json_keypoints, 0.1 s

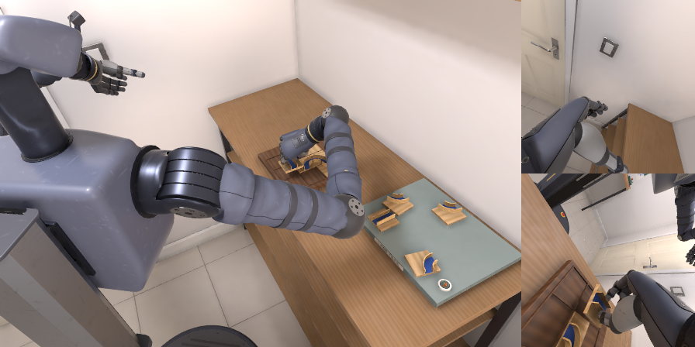R 518 -305 86, 48 28 -83, -52 86 0, 9, tips 15 29 124, 16 62 126, 6 45 63, -10 43 56, -22 42 51. L 490 113 396, 61 -55 -57, -44 -83 33, 96, tips 15 12 123, 21 -106 124, 4 -106 125, -13 -107 122, -28 -104 102. Camera -323 -467 795, 72 23 -66, 19 -97 -13
{"right": {"points": [460.9, -339.4, 186.2, 525.6, -317.7, 86.5, 510.6, -292.8, 86.4], "thumb": [15.1, 29.4, 124.4], "index": [16.1, 61.9, 125.6], "middle": [6.5, 45.1, 62.6], "ring": [-10.1, 43.4, 55.7], "little": [-22.0, 41.9, 51.1]}, "left": {"points": [416.6, 179.0, 464.0, 464.8, 64.6, 415.5, 515.9, 161.3, 376.9], "thumb": [15.0, 12.0, 123.1], "index": [21.1, -105.6, 124.2], "middle": [4.0, -106.2, 125.3], "ring": [-12.6, -106.9, 121.5], "little": [-28.2, -104.4, 102.2]}}

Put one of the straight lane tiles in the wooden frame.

{"right": {"points": [471.7, -328.8, 173.5, 532.4, -299.6, 73.7, 521.1, -283.1, 73.7], "thumb": [16.3, 44.9, 119.6], "index": [17.8, 47.6, 120.7], "middle": [6.5, 45.1, 62.5], "ring": [-10.4, 42.8, 55.6], "little": [-21.6, 41.9, 51.3]}, "left": {"points": [415.9, 178.5, 464.2, 464.2, 64.1, 415.8, 515.2, 160.8, 377.1]}}
